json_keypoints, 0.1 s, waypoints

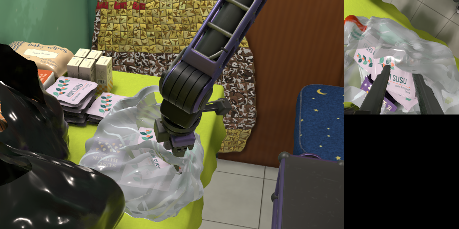R 536 204 66, 16 -40 -90, -44 79 -43, 39. Camera 382 1040 724, 15 -82 -55, -98 -21 3
{"arm": {"points": [516.4, 252.2, 174.4, 548.7, 180.5, 79.0, 522.8, 227.4, 53.4]}}

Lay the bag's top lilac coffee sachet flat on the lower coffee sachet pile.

{"arm": {"points": [504.1, 263.9, 172.7, 536.8, 189.4, 79.6, 511.4, 235.8, 52.5]}}
